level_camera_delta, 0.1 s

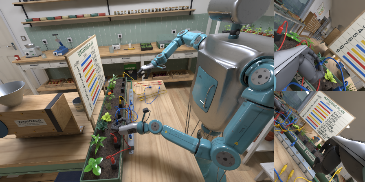R 6 479 926, -43 89 -15, -85 -45 -29, 12, tips 18 28 106, 17 66 108, 6 43 74. L -148 510 505, -67 13 73, 73 -8 68, 2, tips 17 -34 107, 18 -57 109, 6 -45 62. Base. Camera 652, -4 54 84, 100 7 0

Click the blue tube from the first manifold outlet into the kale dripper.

R500500500t500500500i500500500m499500500 L500504500500500500498t502493497i501506497m500500500 B500500500
